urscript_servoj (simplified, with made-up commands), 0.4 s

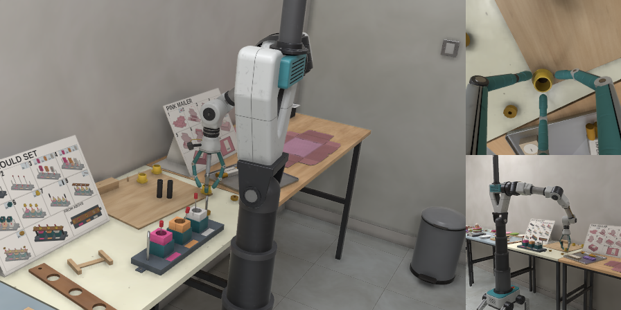R joints 73 78 -119 80 -85 44 -111, 372 -539 835, 1 0 -100, 38 -93 0, 46, tips 0 -29 199, 26 15 200, -25 14 199. Torso joints 540. Base. Camera -386 1265 1705, 32 -88 -35, -92 -38 9
servoj([1.2679, 1.3597, -2.0725, 1.3969, -1.4881, 0.7673, -1.9367])
rq_move(189)
set_thumb([0.000, -0.029, 0.199])
set_index([0.026, 0.015, 0.200])
set_middle([-0.025, 0.014, 0.199])
set_torso([0.540])
set_base([0.000, 0.000, 0.0000])

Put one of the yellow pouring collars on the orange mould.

servoj([1.2648, 1.3565, -2.0726, 1.3919, -1.4848, 0.7646, -1.9393])
rq_move(210)
set_thumb([0.000, -0.020, 0.197])
set_index([0.014, 0.008, 0.197])
set_middle([-0.015, 0.008, 0.197])
